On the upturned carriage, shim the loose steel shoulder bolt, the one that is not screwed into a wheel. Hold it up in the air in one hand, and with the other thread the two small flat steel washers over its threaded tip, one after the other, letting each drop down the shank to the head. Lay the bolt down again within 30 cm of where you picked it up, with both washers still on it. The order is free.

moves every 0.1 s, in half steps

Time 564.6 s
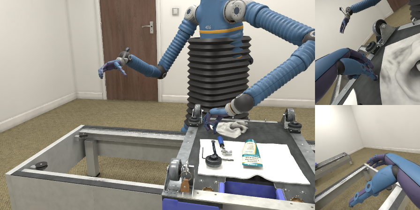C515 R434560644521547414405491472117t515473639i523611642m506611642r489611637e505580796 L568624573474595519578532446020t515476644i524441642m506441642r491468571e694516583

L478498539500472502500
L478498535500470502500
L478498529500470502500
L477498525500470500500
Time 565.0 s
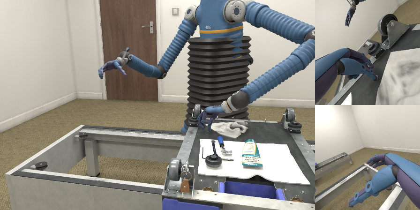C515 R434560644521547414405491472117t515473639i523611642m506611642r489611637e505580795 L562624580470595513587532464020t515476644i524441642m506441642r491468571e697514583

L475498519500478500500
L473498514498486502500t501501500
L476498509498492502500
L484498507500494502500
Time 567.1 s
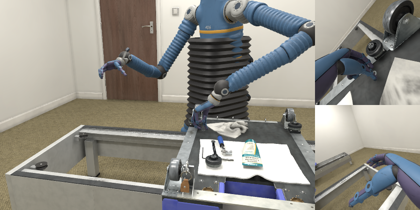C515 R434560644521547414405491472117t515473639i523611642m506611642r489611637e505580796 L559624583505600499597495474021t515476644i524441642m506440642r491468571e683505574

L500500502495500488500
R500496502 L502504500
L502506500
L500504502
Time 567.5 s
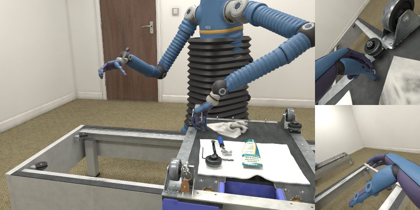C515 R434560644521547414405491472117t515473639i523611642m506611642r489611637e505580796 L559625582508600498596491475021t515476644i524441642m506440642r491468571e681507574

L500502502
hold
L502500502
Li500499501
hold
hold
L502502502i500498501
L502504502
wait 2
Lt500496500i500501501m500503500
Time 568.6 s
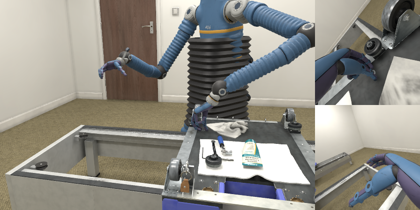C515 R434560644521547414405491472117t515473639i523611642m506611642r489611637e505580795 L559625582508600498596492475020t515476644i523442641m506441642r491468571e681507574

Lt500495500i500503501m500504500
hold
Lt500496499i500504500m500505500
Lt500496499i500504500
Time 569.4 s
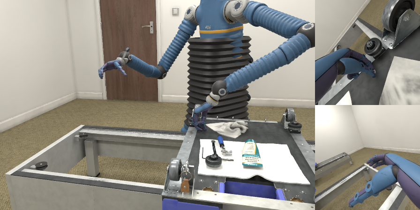C515 R434560644521547414405491472117t515473639i523611642m506611642r489611637e505580795 L559625582508600498596492475004t515467644i523448642m506449643r491468571e681507574

Lr500500497
hold
Li501500500r500500497
hold
hold
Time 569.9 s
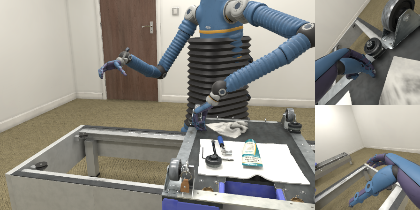C515 R434560644521547414405491472117t515473639i523611642m506611642r489611637e505580795 L559626582508600498596492475004t515467644i523448641m506449642r491468567e681507574

L502502502500500504500
L504502502502500508500
L506502502503500512500
L504502502505500514500
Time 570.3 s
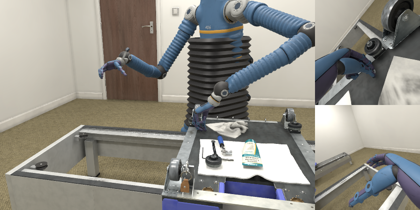C515 R434560644521547414405491472117t515473639i523611642m506611642r489611637e505580795 L559626582503600499597497475004t515467644i524448641m506449642r491468567e683506574

L506500502505500518500
L506500502505500520500r500499499
L506500502505500522500
L504500502505500522500
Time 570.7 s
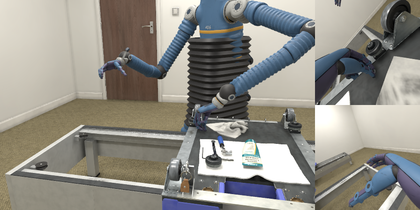C515 R434560644521547414405491472117t515473639i523611642m506611642r489611637e505580796 L559625583489599503596511475004t514467644i524447642m506449642r491467566e686504575

L504500500505500522500t501497500i500501500e517520513
L504502500505500520500
L502504502505500516500
Lm500501500
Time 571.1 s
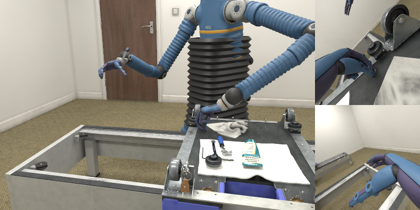C515 R434560644521547414405491472117t515473639i523611642m506611642r489611637e505580795 L560625582476597507594525475002t514466644i524448642m506449641r491467566e691507578

Li500501500
Lt501498500
L500496502500500500500
Lt501497500m500501500
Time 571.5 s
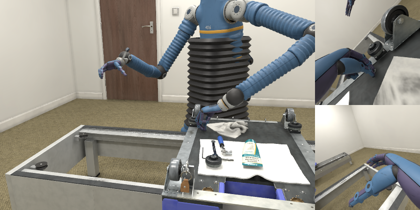C515 R434560644521547414405491472117t515473639i523611642m506611642r489611637e505580795 L560625582476597507593525475000t514464643i524449642m506450641r491467566e692508578

Li500501500
hold
Lt500499500m500501500
Lt500499500
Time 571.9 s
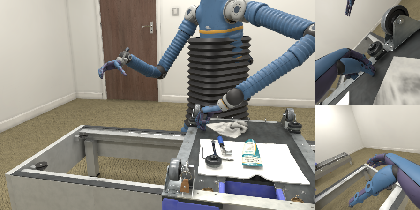C515 R434560644521547414405491472117t515473639i523611642m506611642r489611637e505580795 L560625583475597507593526475000t515463643i524450642m506451641r491467566e692508578

L500494500
L500488500t500503500i500498500m500497500r500501502
L500484502500500498500t500509501i500494501m500493501r500501504
L498488504498500492500t500512501i500492501m500491501r500501504
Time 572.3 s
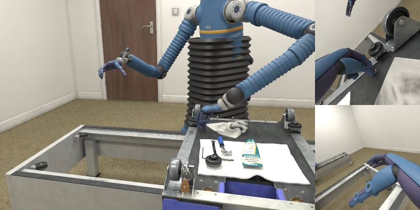C515 R434560644521547414405491472117t515473639i523611642m506611642r489611637e505580796 L560624582476597507594525475003t515466644i524448642m506448642r491468568e692506578

L496494506495500486500i500494500e475482483
L492494506495500482500t500505500r500500501
L492494508495500478500e469494486
L492494504493500476500e475506491
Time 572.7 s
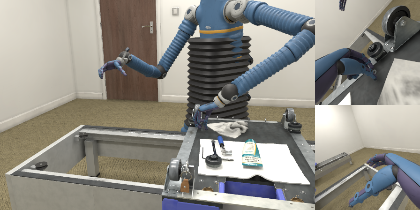C515 R434560644521547414405491472117t515473639i523611642m506611642r489611637e505580795 L559623583488599504596513474018t515475644i524442642m506442643r491468570e686502574

L494496506493500476500
L494496506493498478500
L494494504493498480500
L494496504495500484500
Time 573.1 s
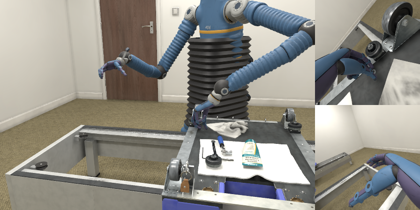C515 R434560644521547414405491472117t515473639i523611642m506611642r489611637e505580795 L559623584504600499597495475018t515475644i524442642m506442643r491468570e682505573

L496496504498500492500
hold
hold
hold
L500502500
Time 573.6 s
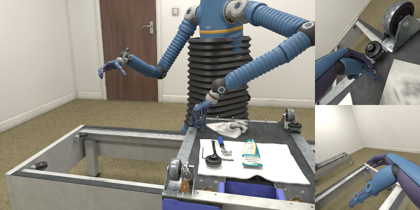C515 R434560644521547414405491472117t515473639i523611642m506611642r489611637e505580795 L558623584508600498596492475018t515475644i524442642m506442643r491468570e681506573

L500508500
L500508502
L500506502
L500502502
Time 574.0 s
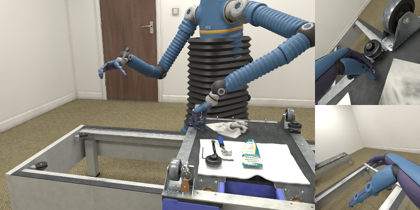C515 R434560644521547414405491472117t515473639i523611642m506611642r489611637e505580795 L558625584508600498597492475018t515475644i524442642m506442642r491468570e680507573

L500504502
Li500499501m501499500
L502506502m501498500
Li500498502m501497501
Li500497502
hold
Li500496502m500497501
Lt500498500i500499501m500499501
Lt500495500i500503501m500503501
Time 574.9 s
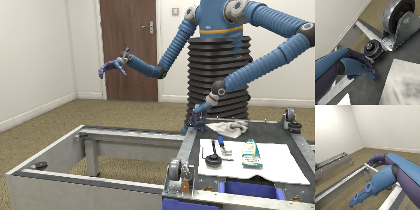C515 R434560644521547414405491472117t515473639i523611642m506611642r489611637e505580795 L558625584507600498597493475017t515475644i523443641m507443641r491468570e680507573

Lm500504501
Lt500495500i500503501m500504501
Lt500496500i500504501m500505500
Lt500496500i500504501m500505500
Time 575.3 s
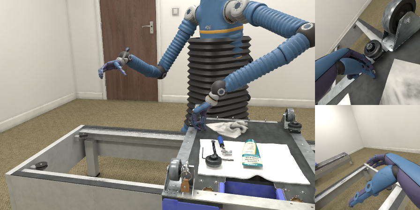C515 R434560644521547414405491472117t515473639i523611642m506611642r489611637e505580795 L558625584507600498597493475009t515471644i523447642m507447642r491468570e680507573

Lt500501500i500504501m500500499
Li500505500m500499499
Li500505500
Lt500497500i500500499m500502500
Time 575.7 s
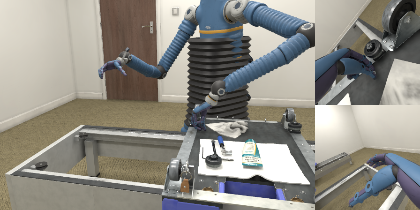C515 R434560644521547414405491472117t515473639i523611642m506611642r489611637e505580795 L558625584507600498597493475008t515472644i524453642m507447642r491468570e680507573

Li500498500r500500498
Lr500500497
hold
hold
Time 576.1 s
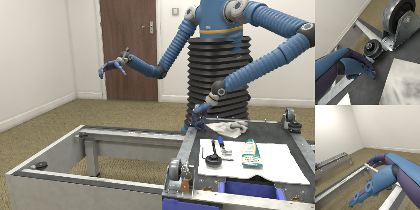C515 R434560644521547414405491472117t515473639i523611642m506611642r489611637e505580795 L558626584507600498597492475007t514472644i523451641m507449642r491468567e680507573

L504504502500500500500
L504502502500500504500t501497500r500499499
L506502502502500508500
L506502502503500510500
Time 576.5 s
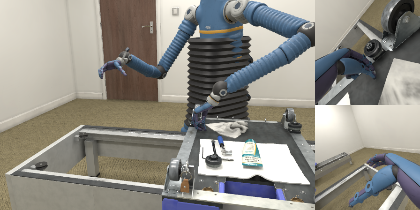C515 R434560644521547414405491472117t515473639i523611642m506611642r489611637e505580795 L558626584503600499597497475006t514471644i524451642m507449642r491467566e681506574

L506500502503502510500
L508500502503500512500
L508500502503500514500
L506498502505500514500
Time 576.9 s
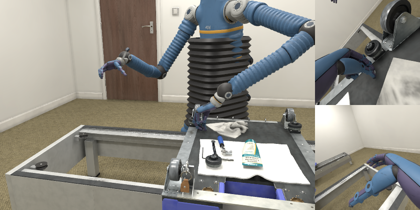C515 R434560644521547414405491472117t515473639i523611642m506611642r489611637e505580795 L559625584494600501597506475006t515470644i524450642m507448642r491467566e684504574

L506498504505500514500
L506498502503500516500t501499500i499502499m499502498
L508498502503500516500
L506498502505500516500m500502499
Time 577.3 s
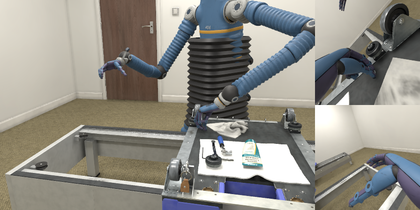C515 R434560644521547414405491472117t515473639i523611642m506611642r489611637e505580795 L560625584483599504595517475005t515469644i523450642m506450641r491467566e687503575

L506498502505500516500t500499500i500502499m500500501
L506498500503500514500
L504498502503500514500e525534523
L504498500503500514500
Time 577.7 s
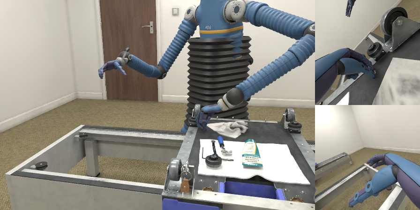C515 R434560644521547414405491472117t515473639i523611642m506611642r489611637e505580796 L560625583473596507593527475004t514469644i524450642m506450642r491467566e692508579

L504498500503500512500
L506500500503500512500
L504500500503500510500
L504500502502500508500
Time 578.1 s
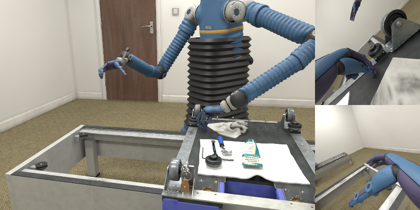C515 R434559644521547414405491472117t515473639i523611642m506611642r489611637e505580795 L560624583466594509591535476003t514468644i524451642m506450642r491467566e698514584

hold
hold
hold
L498498502
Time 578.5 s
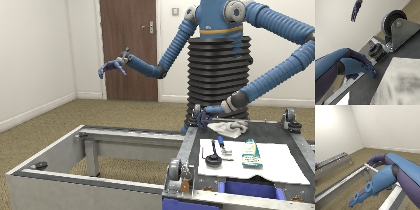C515 R434560644521547414405491472117t515473639i523611642m506611642r489611637e505580795 L561624583465593509590536476003t515468644i524451642m506450642r491467566e699515585

hold
L494498504
L492498504
L490498505t500498500i500502500m500502500
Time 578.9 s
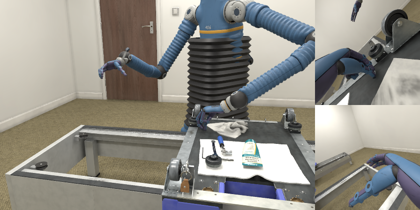C515 R434560644521547414405491472117t515473639i523611642m506611642r489611637e505580795 L560624583465593509590536476003t515469644i524451641m506450642r491467566e698516585

L488498505
L486498507
L488498507
L488498505
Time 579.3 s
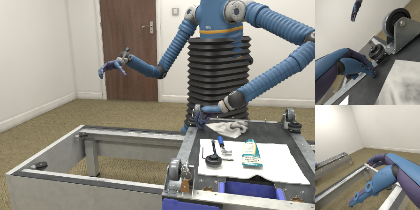C515 R434560644521547414405491472117t515473639i523611642m506611642r489611637e505580795 L557624584465593509590536476001t514468644i524452642m506452642r491467566e697516584

L488498505
L490498505
L490498505
L492498504
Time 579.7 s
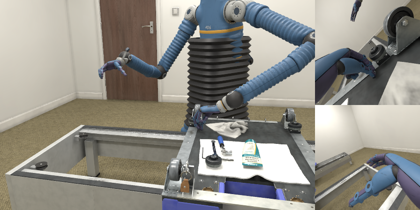C515 R434560644521547414405491472117t515473639i523611642m506611642r489611637e505580795 L555624585465593509590536476001t514468644i524452642m506452642r491467566e695517583

L494498504
hold
hold
hold
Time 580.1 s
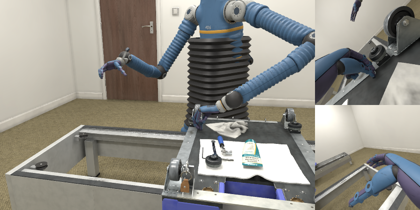C515 R434560644521547414405491472117t515473639i523611642m506611642r489611637e505580795 L554624585465593509590536476001t514468644i524452642m506452642r491467566e694517583

L498498502
hold
L496498502
L496498502
hold
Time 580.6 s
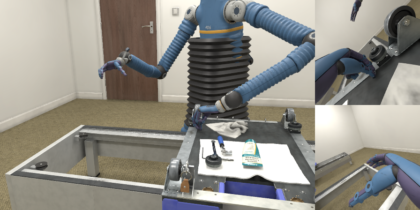C515 R434560644521547414405491472117t515473639i523611642m506611642r489611637e505580795 L554624585465593509590536476001t514468644i524452642m506452642r491467566e694517583

hold
L500496502t501499500
L500494502t501501500i500498500m500497500r500501501
Lt500505500i501493500m500493500r500501503
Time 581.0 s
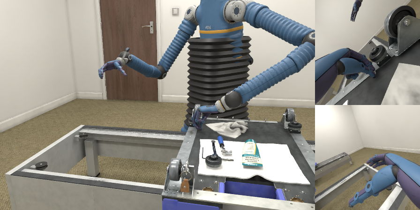C515 R434560644521547414405491472117t515473639i523611642m506611642r489611637e505580795 L554624585465593509590536476001t515468644i524452642m506451642r491467566e694517583

Lt500508500i500490500m500490500r500501504
Li500491500
hold
Lt500505500
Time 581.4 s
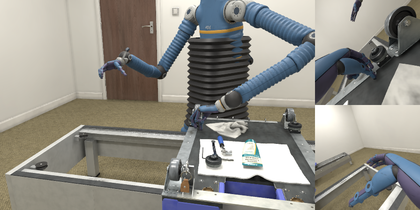C515 R434560644521547414405491472117t515473639i523611642m506611642r489611637e505580795 L553624585465593509590536476016t515473644i524441642m506442642r491468570e694517583

L502494502t500505500
L504486502t500506500
L508476500
L518464501t500501500
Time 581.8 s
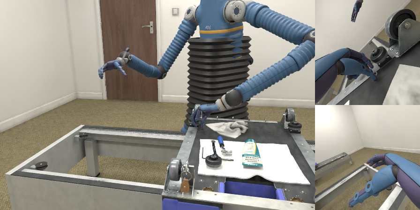C515 R434560644521547414405491472117t515473639i523611642m506611642r489611637e505580795 L554622585465593509590536476021t515477644i524441642m506441642r491468570e695515583

L530454502t500499500
L538456506500498500500
L543464510500496500500e526446497
L547470513e524444497
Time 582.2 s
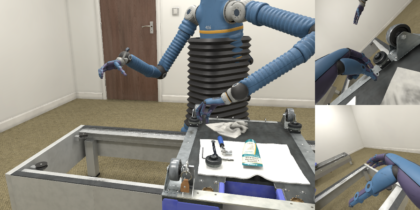C515 R434560644521547414405491472117t515473639i523611642m506611642r489611637e505580796 L562614586465593509591536478020t515477644i524441642m506441642r491468570e701503582

L541474514500496498500
L535482514500496498500
L531486512500496498500
L529488512500494500500
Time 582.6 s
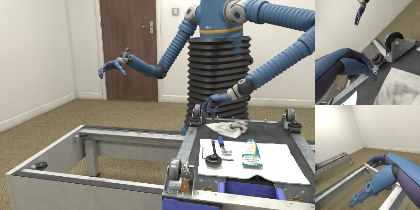C515 R434560644521547414405491472117t515473639i523611642m506611642r489611637e505580796 L570610589466594508592535480020t515477644i524441642m506441642r491468570e705495582

L529488512500494500500
L531490514500496498500
L529488514498494498500
L533490518498492498500
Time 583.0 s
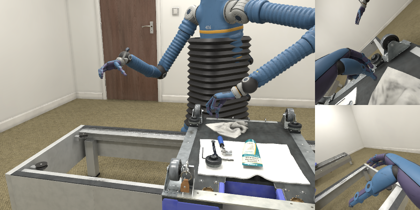C515 R434560644521547414405491472117t515473639i523611642m506611642r489611637e505580795 L576609591466594506593534484020t515477644i524441642m506441642r491468570e711493586

L537492520500492498500
L537492520500490498500
L537492522500490498500
L546492527500488496500
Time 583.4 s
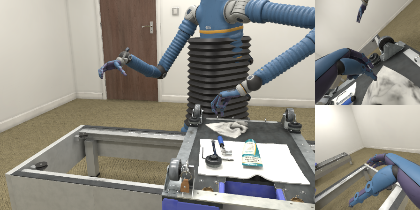C515 R434560644521547414405491472117t515473639i523611642m506611642r489611637e505580796 L584608595467594504594533491020t515477644i524441642m506441642r491468570e720492592

L562492535500484496500
L576494542500480496500
L585500545500480494500
L583508545500482494500
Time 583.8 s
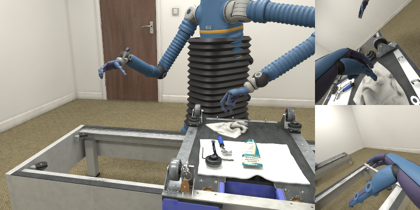C515 R434559644521547414405491472117t515473639i523611642m506611642r489611637e505580796 L599608603471596499596529504020t515477644i524441642m506441642r491468570e735490606

L572520540498488496500
L560528533
L545528525
L535524518
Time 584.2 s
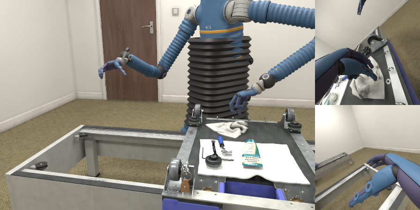C515 R434560644521547414405491472117t515473639i523611642m506611642r489611637e505580795 L613613610472596497596528509020t515477644i524441642m506441642r491468570e745494621

L525516513
L517510509
hold
hold
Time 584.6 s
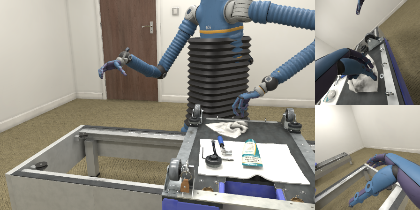C515 R434560644521547414405491472117t515473639i523611642m506611642r489611637e505580795 L616616612472596497596528509020t515477644i524441642m506441642r491468570e748496625

L492506506
L485514513500500502500
L483520513
L485522511500500502500
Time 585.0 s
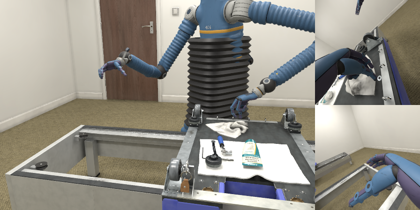C515 R434560644521547414405491472117t515473639i523611642m506611642r489611637e505580795 L614620614472596497595529509020t515477644i524441642m506441642r491468570e747500625

L490518507
L498512502
L502506502
L500504502
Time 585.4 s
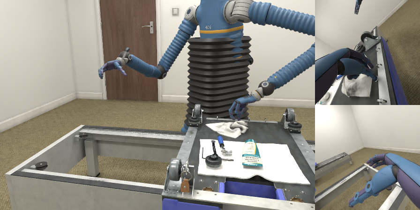C515 R434560644521547414405491472117t515473639i523611642m506611642r489611637e505580795 L613623614471596497595529509020t515477644i524441642m506441642r491468570e746505626

L500504502
L502504500
L502506500
hold
